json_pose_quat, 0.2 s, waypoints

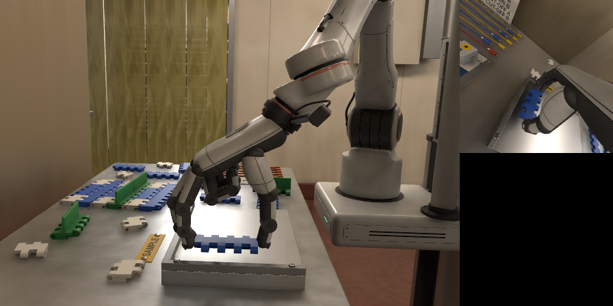R 409 455 62, 0 -1 -100, 100 1 0, 94, tips 22 8 177, 34 124 178, 9 124 178, -14 61 79, -31 59 72. Base. Camera 379 1085 315, 4 -98 -19, -100 -5 2
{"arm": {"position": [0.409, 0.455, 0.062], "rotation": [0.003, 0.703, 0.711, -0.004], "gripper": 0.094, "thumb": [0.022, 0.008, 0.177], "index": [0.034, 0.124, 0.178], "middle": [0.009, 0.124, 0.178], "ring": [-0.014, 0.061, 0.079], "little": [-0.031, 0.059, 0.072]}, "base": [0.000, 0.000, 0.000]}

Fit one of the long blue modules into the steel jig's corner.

{"arm": {"position": [0.411, 0.458, 0.050], "rotation": [0.003, 0.705, 0.709, -0.004], "gripper": 0.080, "thumb": [0.023, 0.025, 0.177], "index": [0.033, 0.115, 0.178], "middle": [0.009, 0.116, 0.177], "ring": [-0.014, 0.062, 0.079], "little": [-0.030, 0.059, 0.072]}}
